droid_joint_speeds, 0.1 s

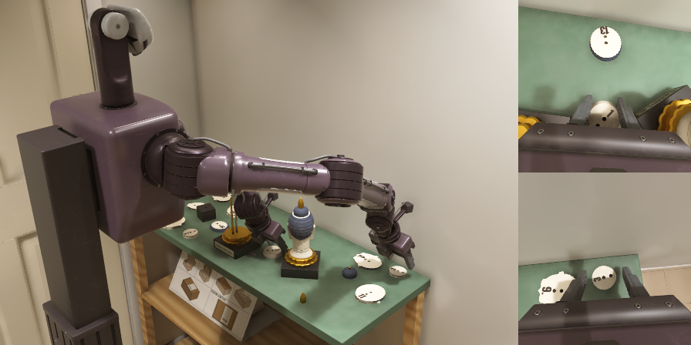R joints 81 42 -115 66 -32 -8 -63, 677 -325 47, 50 0 -87, 0 -100 0, 60. L joints 64 16 -100 85 -53 -53 -30, 523 9 18, 54 4 -84, 7 -100 0, 42. Torso joints 785. Base. Camera -513 -1117 948, 60 69 -41, 75 -66 -3

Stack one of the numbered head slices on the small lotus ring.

[0.00, 0.00, 0.00, 0.00, 0.00, 0.00, 0.00, 0.45, -0.33, -0.22, 0.33, -0.12, -0.57, -0.58, 0.67, 0.62, 0.000, 0.000, 0.000, 0.00]
